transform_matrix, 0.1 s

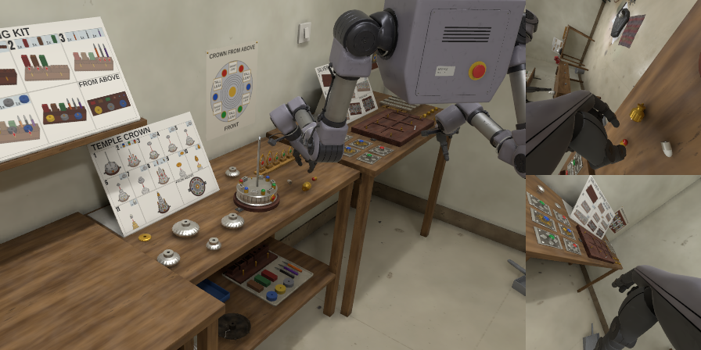R 308 -283 188, 12 -38 -92, 92 -30 25, 96, tips 15 -12 123, 26 105 124, 5 106 125, -16 106 122, -40 102 103. L 426 192 82, 44 -23 -87, 71 68 18, 17, tips 15 -24 125, 22 -69 126, 5 -44 74, -11 -40 66, -27 -38 59. Base. Camera -1170 741 888, 87 -21 -45, -21 -98 5
right matrix: 0.369 0.921 0.124 0.308 0.876 -0.300 -0.377 -0.283 -0.311 0.247 -0.918 0.188; gripper: 0.096; thumb: 0.015 -0.012 0.123; index: 0.026 0.105 0.124; middle: 0.005 0.106 0.125; ring: -0.016 0.106 0.122; little: -0.040 0.102 0.103
left matrix: -0.549 0.713 0.437 0.426 0.700 0.677 -0.226 0.192 -0.456 0.182 -0.871 0.082; gripper: 0.017; thumb: 0.015 -0.024 0.125; index: 0.022 -0.069 0.126; middle: 0.005 -0.044 0.074; ring: -0.011 -0.040 0.066; little: -0.027 -0.038 0.059
base: 0.000 0.000 0.000

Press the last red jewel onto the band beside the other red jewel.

right matrix: 0.369 0.921 0.123 0.308 0.876 -0.300 -0.376 -0.283 -0.310 0.246 -0.918 0.188
left matrix: -0.556 0.758 0.341 0.450 0.617 0.652 -0.441 0.154 -0.557 -0.035 -0.830 0.067; index: 0.023 -0.069 0.126; ring: -0.012 -0.040 0.066
